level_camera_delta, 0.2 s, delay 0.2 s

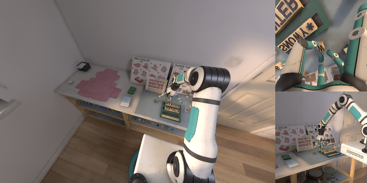R 329 780 538, 1 100 0, 26 0 96, 36, tips 0 -26 146, 113 -37 129, 15 21 147, -15 21 147, -112 -36 129. Base. Camera 828, 0 78 62, 100 0 0

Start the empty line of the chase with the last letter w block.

R499512500500500500486t500509500i500500500m495493500r505494500l500500501
